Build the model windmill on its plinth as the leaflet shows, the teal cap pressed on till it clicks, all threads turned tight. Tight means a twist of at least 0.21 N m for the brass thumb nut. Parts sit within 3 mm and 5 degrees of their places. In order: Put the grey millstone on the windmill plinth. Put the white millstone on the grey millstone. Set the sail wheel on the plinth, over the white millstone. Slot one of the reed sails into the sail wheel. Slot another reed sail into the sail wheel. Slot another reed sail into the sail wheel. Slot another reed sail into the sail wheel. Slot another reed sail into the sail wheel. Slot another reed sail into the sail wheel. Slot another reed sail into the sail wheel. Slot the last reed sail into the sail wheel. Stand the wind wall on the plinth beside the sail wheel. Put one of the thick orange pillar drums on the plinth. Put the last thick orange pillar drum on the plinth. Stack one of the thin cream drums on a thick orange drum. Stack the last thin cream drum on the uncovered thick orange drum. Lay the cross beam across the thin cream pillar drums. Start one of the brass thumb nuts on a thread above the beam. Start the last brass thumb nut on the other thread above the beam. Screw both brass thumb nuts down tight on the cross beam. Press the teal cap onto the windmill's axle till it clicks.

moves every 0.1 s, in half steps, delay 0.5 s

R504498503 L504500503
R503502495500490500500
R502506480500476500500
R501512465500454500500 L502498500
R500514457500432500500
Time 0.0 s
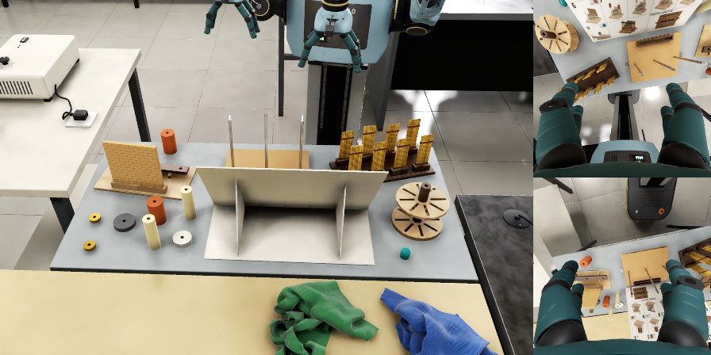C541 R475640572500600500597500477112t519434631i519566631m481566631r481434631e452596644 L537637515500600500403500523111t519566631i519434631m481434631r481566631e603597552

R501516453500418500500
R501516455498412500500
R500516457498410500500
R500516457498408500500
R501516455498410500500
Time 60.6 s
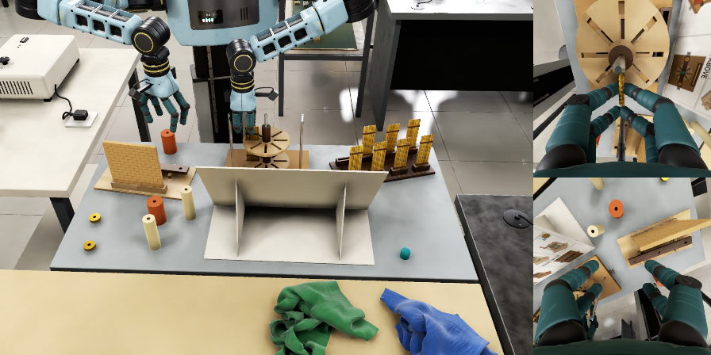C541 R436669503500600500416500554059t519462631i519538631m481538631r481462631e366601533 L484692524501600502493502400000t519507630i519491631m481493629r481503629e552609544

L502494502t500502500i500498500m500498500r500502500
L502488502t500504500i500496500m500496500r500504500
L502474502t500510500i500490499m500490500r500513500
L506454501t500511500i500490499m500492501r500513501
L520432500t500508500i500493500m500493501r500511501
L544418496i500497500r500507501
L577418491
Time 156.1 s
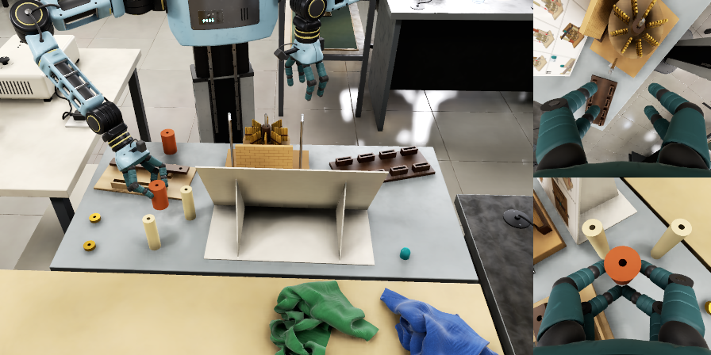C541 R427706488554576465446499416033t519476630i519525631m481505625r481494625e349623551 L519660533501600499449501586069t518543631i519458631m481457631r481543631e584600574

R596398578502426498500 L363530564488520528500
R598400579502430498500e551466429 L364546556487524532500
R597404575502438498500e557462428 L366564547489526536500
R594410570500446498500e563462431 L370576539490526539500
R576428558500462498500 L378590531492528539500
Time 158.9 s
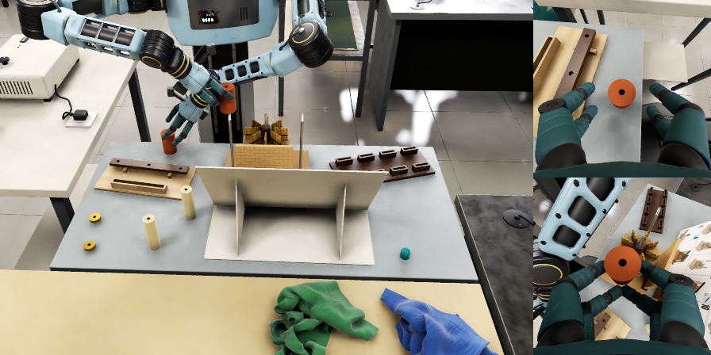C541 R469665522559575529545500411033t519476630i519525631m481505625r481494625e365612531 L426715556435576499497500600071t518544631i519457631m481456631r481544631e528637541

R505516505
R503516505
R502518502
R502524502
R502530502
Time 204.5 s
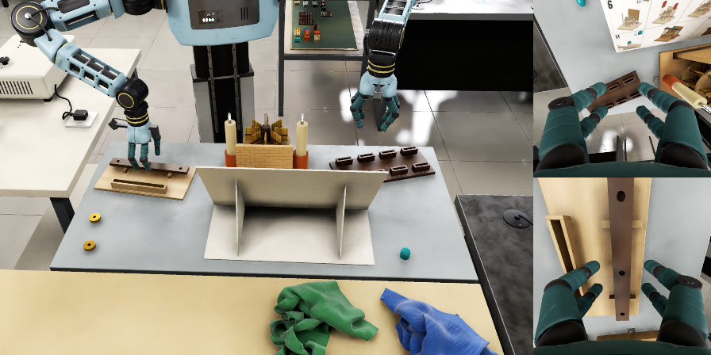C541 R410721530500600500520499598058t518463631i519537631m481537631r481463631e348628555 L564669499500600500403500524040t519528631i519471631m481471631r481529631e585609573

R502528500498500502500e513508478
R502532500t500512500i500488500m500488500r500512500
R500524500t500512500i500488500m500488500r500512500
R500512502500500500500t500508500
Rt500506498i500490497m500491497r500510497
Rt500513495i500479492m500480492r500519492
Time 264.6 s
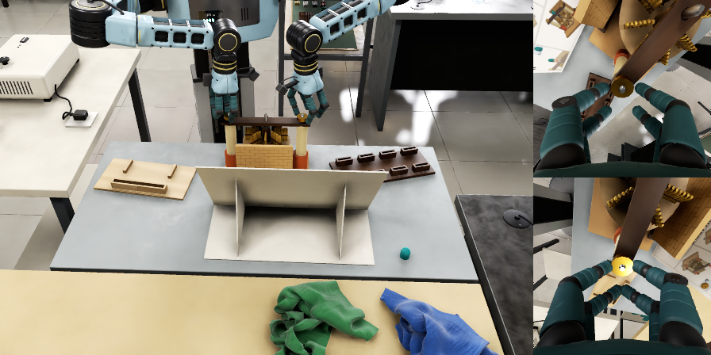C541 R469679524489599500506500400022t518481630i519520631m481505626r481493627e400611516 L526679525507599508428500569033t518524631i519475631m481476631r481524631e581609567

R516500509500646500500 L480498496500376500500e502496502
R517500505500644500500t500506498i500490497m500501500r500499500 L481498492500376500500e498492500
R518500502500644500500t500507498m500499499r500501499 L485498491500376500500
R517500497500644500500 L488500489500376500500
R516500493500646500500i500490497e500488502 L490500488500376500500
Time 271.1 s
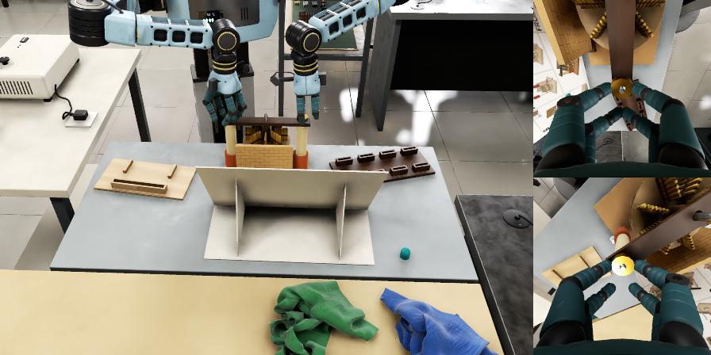C541 R470679522492599493570500429024t518481631i519521631m481516630r481484630e400610516 L527680522511599499510500599022t519519631i519480631m481495627r481506627e581609567

R508498522500648500500 L498498500500512500500i502529486
R511498518500648500500 L498498500500514500500i502530486
R513498515500646500500e496498501 L498498500500514500500i502529486
R516498511500646500500t501522490i500465481m500483489r500518489e496494501 L500498500500514500500i502530486
R517498507500646500500e491490502 L498498500500514500500i503530486
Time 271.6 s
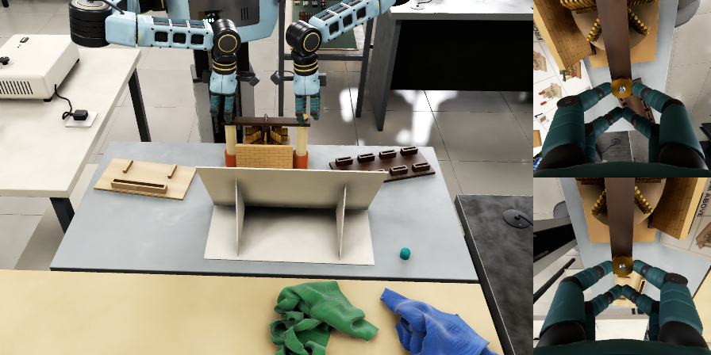C541 R469679526490599502482500402021t518482630i519520631m481505626r481495626e400610516 L527680521510599498519500598022t519519631i519480631m481495627r481506627e581609567

R518498504500648500500i500466482m500483490r500517490 L498498500500514500500i503530486
R519498498500648500500 L498498500500514500500i503530486
R518498493500648500500 L498498500500514500500i503530486
R514498491498648500500 L498498500498514500500i503530486
R511498486498648500500 L498498500500514500500i503530486
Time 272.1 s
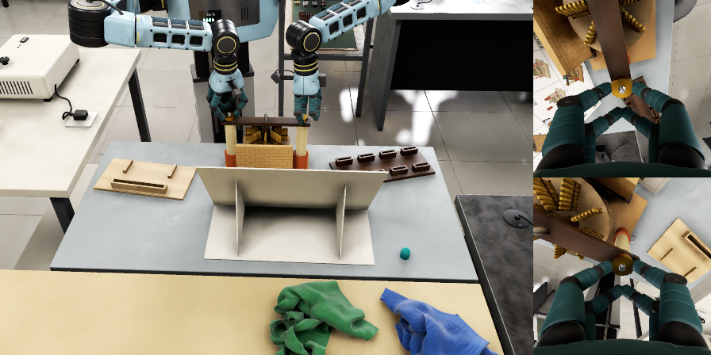C541 R472679529497599510404500471021t519482630i519519631m481505626r481495626e399610516 L527680521510599497528500596022t520519631i519480631m481495627r481506627e581609567

R507498485498648500500 L498498500500514500500i503529486
R504498482500644500500e502482502 L498498500500514500500t498481492i503530486
R499498485500626500500e504482503 L498498500500514500500i503530485
R496498489500600500500e502482502 L498498500500514500500i504530485
R497498495500562500500e504494501 Lt498480492i504530485
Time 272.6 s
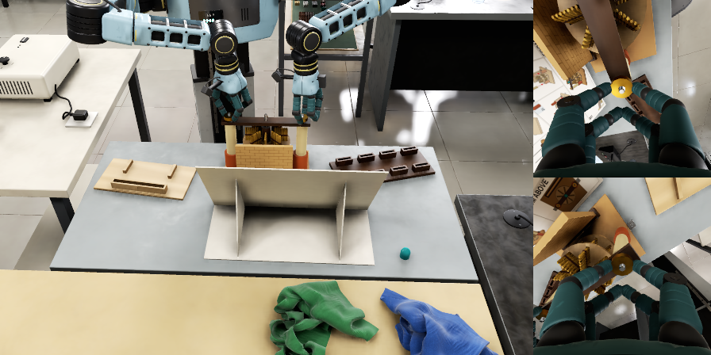C541 R477680527508599506440500580021t519482630i519519631m481505626r481495626e398608516 L527680521510599496537500593022t520519631i519480631m481495627r481506627e581609567

Li504530485
R498498502 Li504530485
R497498504498504500500 Li504530485
Rt500523490i500465481m500482489r500518489 Li504530485
Li504530485
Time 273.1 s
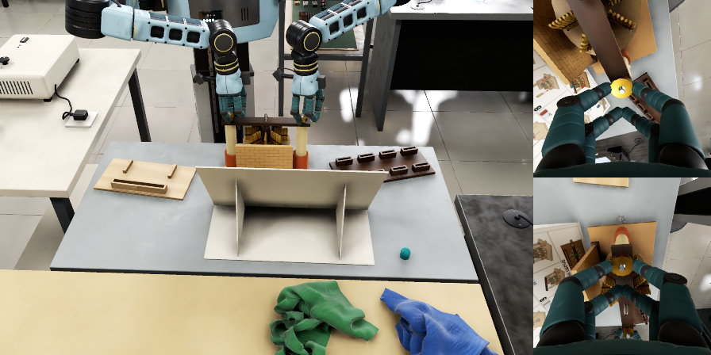C541 R478680524510599498517500599022t518481631i519519631m481505626r481495626e399606517 L526680520509599496545500589022t519519631i519480631m481495627r481506627e581609567

Li504530485
R498498502500516502500 L498498500500518500500i504530485
R496498497500542502500 L495498495500542500500i504530485
R495498495500550500500 L495498495500552500500i505530485
R496498497500536500500 L496498497500538500500i505530485
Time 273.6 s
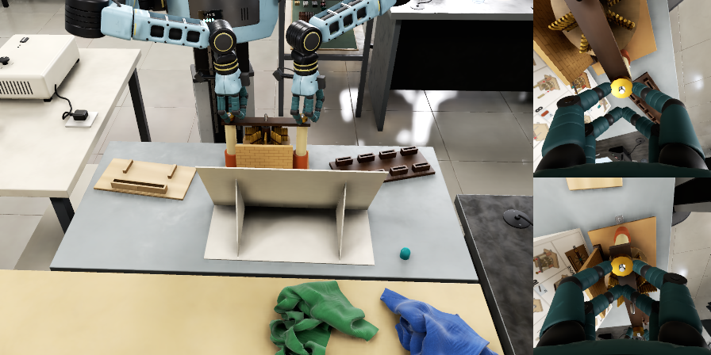C541 R478680523511599497524500597022t518481631i519519631m481505626r481495626e398605517 L526680520509599495545500589022t519519631i519480631m481495627r481506627e581609567

R498498500500518500500 Li505530485
Li505529485
Lt500483493i505529486m500513493r500487493
R495498503 L493498507500502500500i505528487m500512493
Rt502523490i499466482m500483490r500517490 Li505527487r500488493
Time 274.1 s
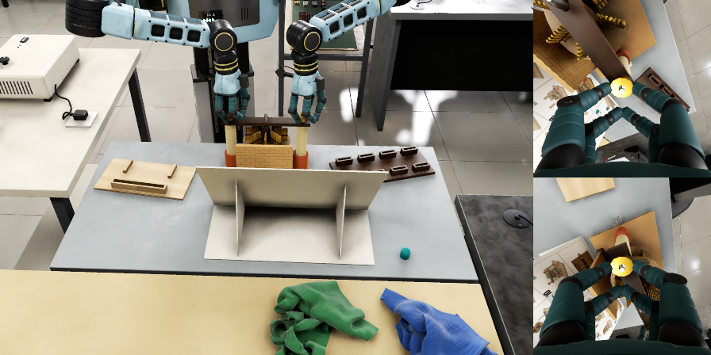C541 R477680523510599495543500590022t517481631i519519631m481505626r481495626e399605517 L526679519508599493562500578022t518518631i519480631m481495627r481506627e582609568

Lt501484494i505527488r500488494
R493498503500516500500 Li504527488m500512494
R490498500500542500500 Li504527488
R488498500500550500500 Li504527488
R489498502500536500500t501522490i499467482 L493498507i504527488m500511494r500489494
Rt501521491i499468483m500484491r500516491 Li504526488
R490498508i499469484 Li504526488
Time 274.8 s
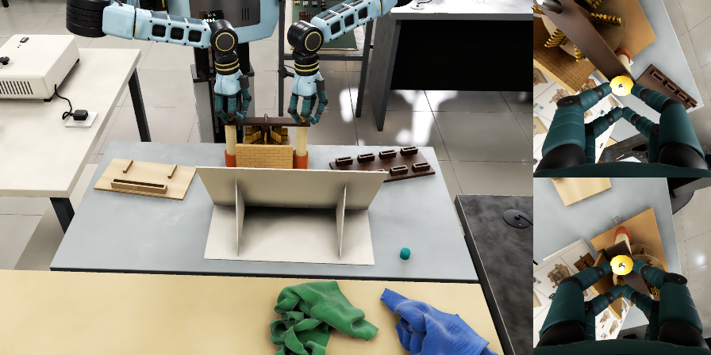C541 R478680522509599495548500588022t518481631i519519631m481505626r481495626e399605517 L527680519508599493566500575021t518518631i519481631m481495627r481506627e582609568

Ri498469484m500485491r500515491 Li504526488
Rt502520491i498470484 Li504526488
Rt501515494i499476490m500489494r500511494 Lt500488496i503520492m500508496r500492496
Rt500505498i499492497m500496498r500504498 Lt500496499i501507498m500503499r500497499
Rt500499500i500501500m500501500r500499500 Lt500501500i500499500m500499500r500501500
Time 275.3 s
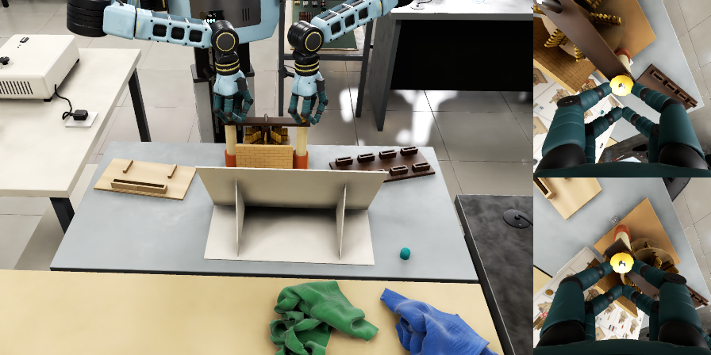C541 R478680521508599493567500575020t517482631i519518631m481505626r481495626e399604517 L527680518508599493567500575021t518518631i519481631m481495627r481506627e582609568

Rt500497500i500503500m500503500r500497500 Lt500503500i500497500m500497500r500503500
Rt501496500i500504500m500505500r500495500 Lt500505500i500495500m500495500r500505500
Rt501495500i500505500m500512503r500488503 Lt500506500i500494500m500487502r500512502
Rt502495500i500505499m500513503r500487503 Lt500506500i500496500m500486503r500513503
Rt501499500i500502499m500512503r500488503 Lt500501500i500500499m500488503r500511503
Ri500499500m500508502r500492502 Lr500507502
Ri500499500 Li500502500m500496501r500504501
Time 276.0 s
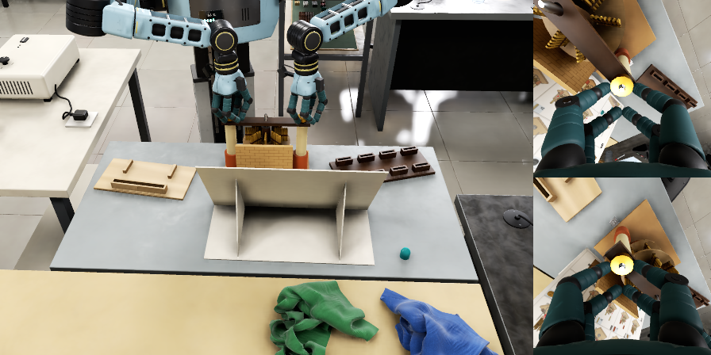C541 R477679521508599493567500574027t517478631i519522631m481508627r481492627e399604517 L526679519508599493567500574027t518521631i519477632m481492628r481508627e582609568

hold
Lr500502500
Lm500499500
hold
hold
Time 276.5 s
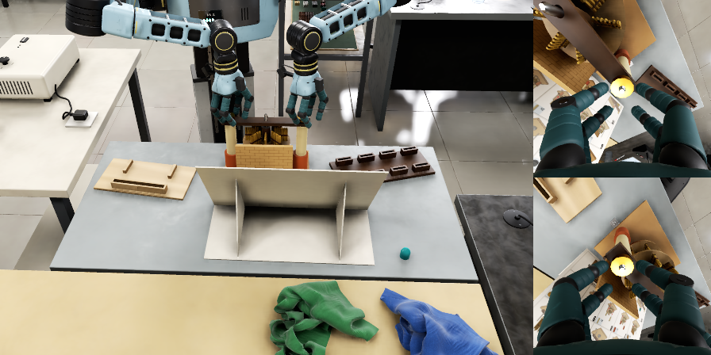C541 R477679521508599493567500574034t518475631i519525631m481522630r481478630e399604517 L526680519508599493567500575034t518525631i519475631m481478631r481522631e582610568

Rt500496500i500504500m500505500r500495500 Lt500504500i500496500m500495500r500504500
hold
R500498502 L500496502
hold
R500496502 L500496502
R498494502 L498494502
R498484502 L498488502500498500500
R500468502502496502500 L498478502500496500500
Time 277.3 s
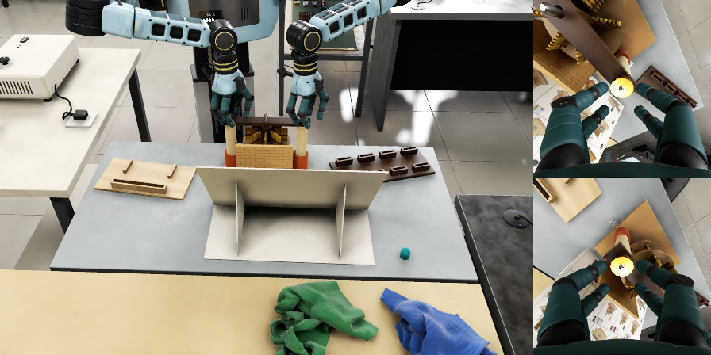C541 R477679522508599493567500574039t518472631i519528631m481527631r481473631e399604517 L526679519508599493567500575039t518528631i519472631m481472631r481527631e582610568

R510456490503486505500 L501470504500482502500e499484504
R526450473506468509500 L503470505502458502500
R538456461510460512500 L509474506503434505500
R541470459510462512500 L513478507503416507500
R533486470506472509500 L516480509503408507500
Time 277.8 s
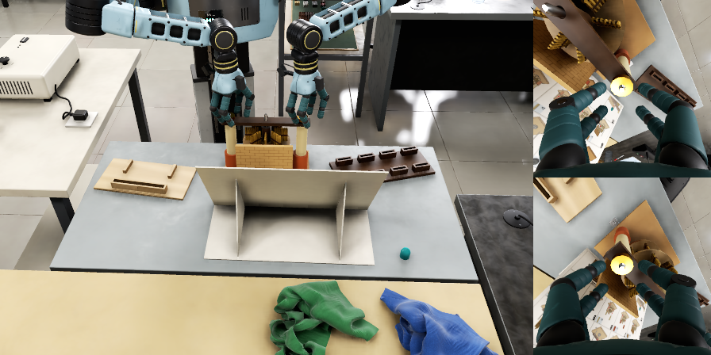C541 R477678521508599493567500574041t518471631i519529631m481528631r481471631e399603517 L526678519508599493566500575041t518529631i519472631m481471631r481528631e582609568

R518494483 L518482512500404508500
L518484514500402508500e515496525
L520484514498404508500e515498527
R497498504 L520486514499414506500e516496530
L520488514499432504500
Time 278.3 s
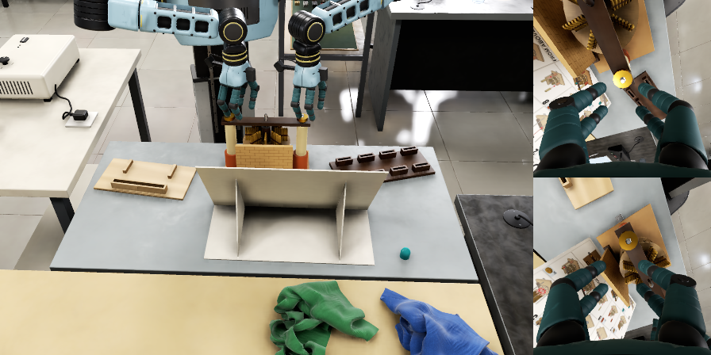C541 R483669515501600500549499587041t518471631i519529631m481528631r481471631e408602517 L528673520507600498531500595041t518529631i519472631m481471631r481528631e583607570

L514492511499454504500
L507496507500476502500
hold
hold
hold
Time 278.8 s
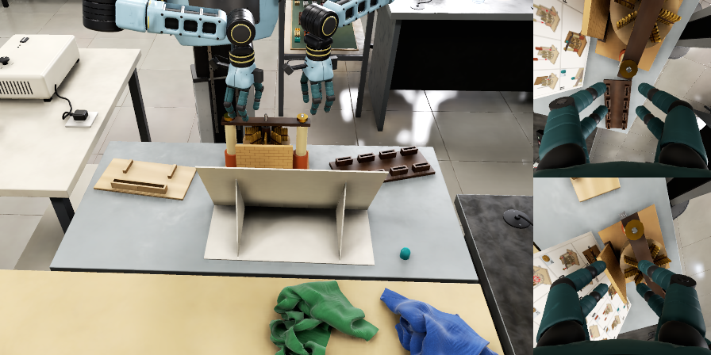C541 R484669514500600500545500589041t518471631i519529631m481528631r481471631e409602517 L532669522501600500463500593041t518529631i519472631m481471631r481528631e586606576

hold
hold
B500503497
B502510489
B504520476
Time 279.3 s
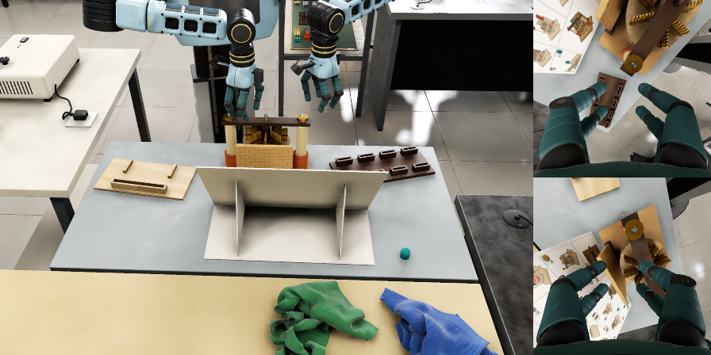C541 R484669514500600500545500589041t518471631i519529631m481528631r481471631e409602517 L534669523500600500449500586041t518529631i519472631m481471631r481528631e587607578

B506531464
B508540454
B510548445
B511553438
B512556434
B513557433
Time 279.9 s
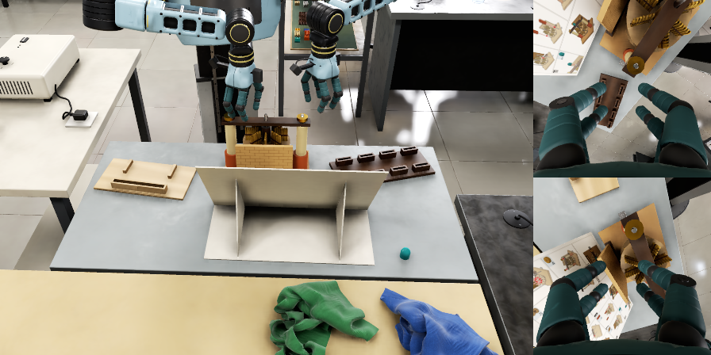C541 R485669513500600500549500587041t518471631i519529631m481528631r481471631e411602521 L534668520500600500454500589041t518529631i519472631m481471631r481528631e593607570

B513557435
B512554438
B510548444
B508541452
B506532463
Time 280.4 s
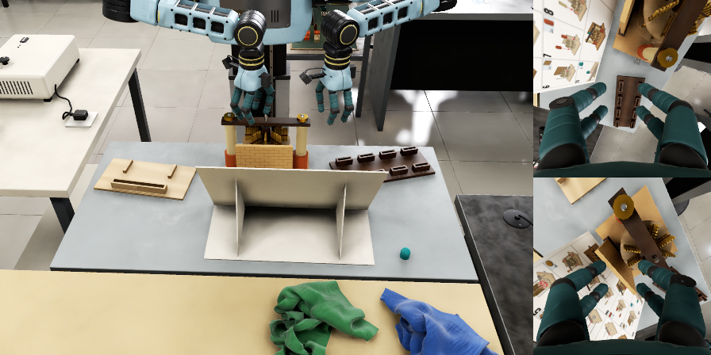C541 R491669509500600500565500576041t518471631i519529631m481528631r481471631e418603531 L541669507500600500472500596041t518529631i519472631m481471631r481528631e605607546

B504522474
B502512486
hold
hold
hold
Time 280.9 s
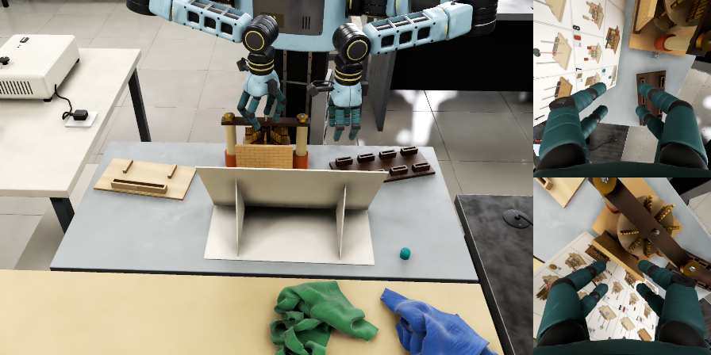C541 R496669503500600500581500558041t518471631i519529631m481528631r481471631e430602542 L544669489500600500495500600041t518529631i519472631m481471631r481528631e616607511

hold
hold
R489500485500494500500 L516490489500498500500r500501500
R469498469500484500500 L531480476500494498500
R444498442500466500500 L556468452501484496500
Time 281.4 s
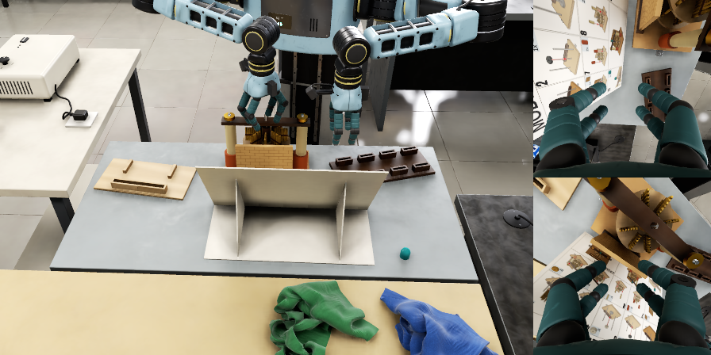C541 R496669503500600500583500555041t518471631i519529631m481528631r481471631e432602543 L543669487500600500499500600041t518529631i519472631m481471631r481528631e617607508

R426498420498448500500 L579466432499476496500
R417500406498436500500 L597476415499468494500
R415500405498436500500 L606494407502464492500
R429500425498450502500 L607518403502460490500
R447500447498468502500 L603542404502458490500e497510495
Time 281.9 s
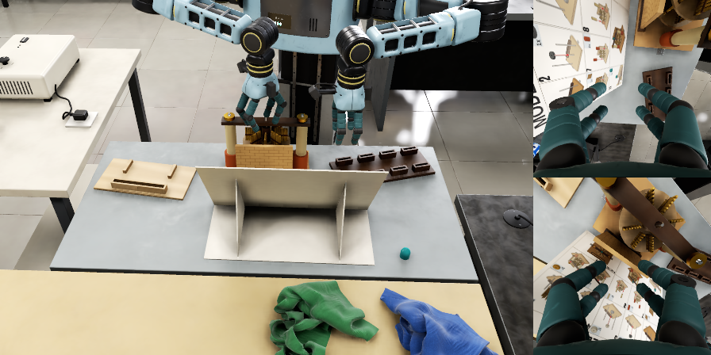C541 R493669499500600501580500560041t518471631i519529631m481528631r481471631e431604543 L547667484500600500497500600041t518529631i519472631m481471631r481529631e620607510

R471498472498484502500 L593570415500458490500e492514490
R486498489 L580594424500462492500e482522480
L565614440500470492500e475528474
L553630451499476494500
L539640467
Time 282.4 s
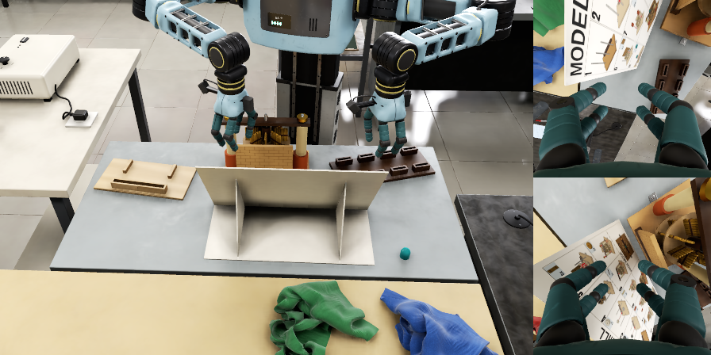C541 R478669482501600501551499586041t518471631i519529631m481528631r481471631e431607542 L566664467503600502475499597041t518529631i519472631m481471631r481529631e624609513

L527644477
L516642489
L509634498
L504610503
L501580506
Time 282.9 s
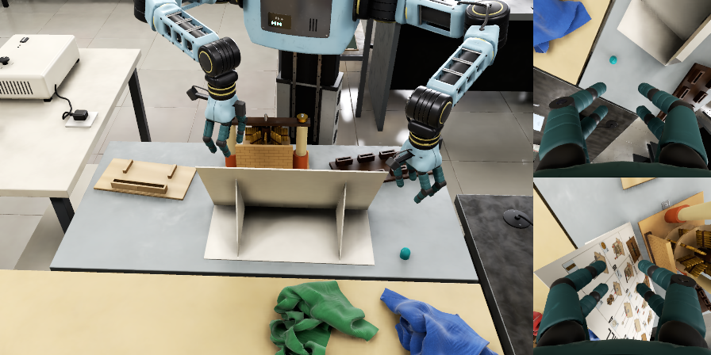C541 R475669478500600500545500589041t518471631i519529631m481528631r481471631e432608542 L583685451508599506451499587041t518529631i519471631m481471631r481529631e621614510

L499548506
L499526504
L497510504
hold
hold
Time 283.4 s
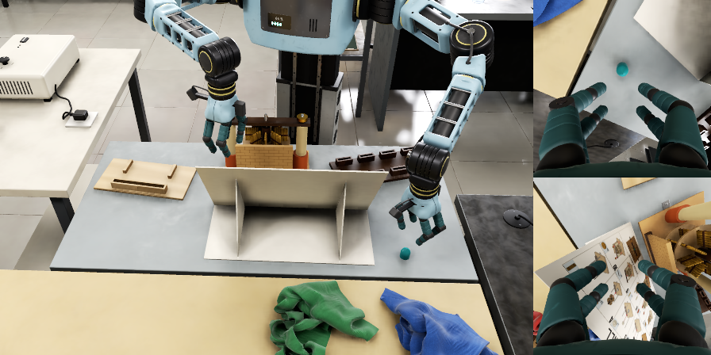C541 R475669478500600500545500589041t518471631i519529631m481528631r481471631e432608542 L587716448509599506448499585041t518529631i519471631m481471631r481529631e613626505

hold
hold
hold
hold
hold
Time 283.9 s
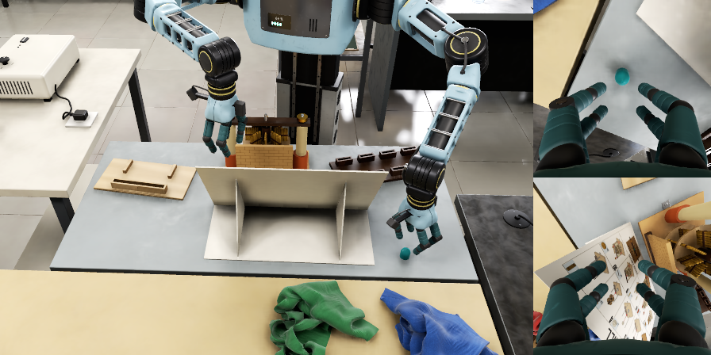C541 R475669478500600500545500589041t518471631i519529631m481528631r481471631e432608542 L587721448509599505448500586041t518529631i519471631m481471631r481529631e613627504

L497514504t500495500i500506500m500505500r500496500
L497532504500498500500
L497542504t500495500m500505500r500495500
L498540502t500495500i500506500m500505500r500496500
L498526502t500495500i500506500m500505500r500496500
Lt500495500i500506500m500505500r500496500
Lt500495500i500506500m500505500r500496500
L499498504t501500500i500501500m500505500r500496500
Lt500501500m500505500r500496500
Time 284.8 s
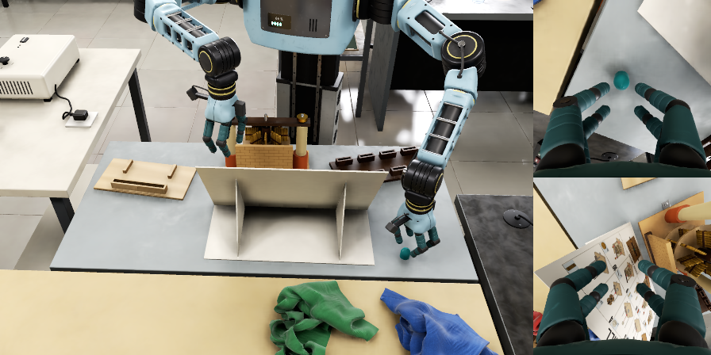C541 R475669478500600500545500589041t518471631i519529631m481528631r481471631e432608542 L587726448509599506447500585030t518523631i519477631m481476631r481525631e610631504

Lm500505500r500496500
Lm500505500r500496500
Lm500505500r500496500
Lm500505500r500496500
Lm500505500r500496500
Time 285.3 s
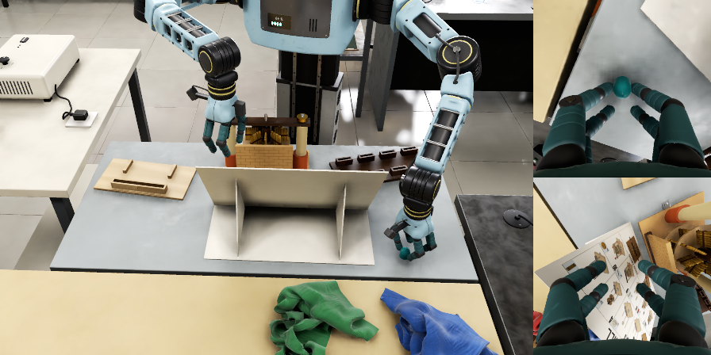C541 R475669478500600500545500589041t518471631i519529631m481528631r481471631e432608542 L586729448509599505447500585021t518519631i519481632m481482631r481520631e609632503

Lm500505500r500502500
Lm500505500
Lt500494498i500509497m500506497r500493498
Lt500485495i500522491m500517490r500479491
Lt500478490i500532482m500526481r500469482
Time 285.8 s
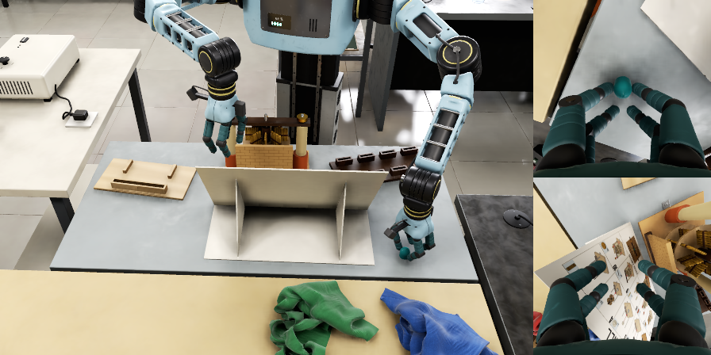C541 R475669478500600500545500589041t518471631i519529631m481528631r481471631e432608542 L586729448509599505447500585022t518520631i519481632m481489631r481514631e609632503

Lt500477489i500534480m500526481r500471481
Lr500472482
Li500534480
L500484502
L499460504e508476500
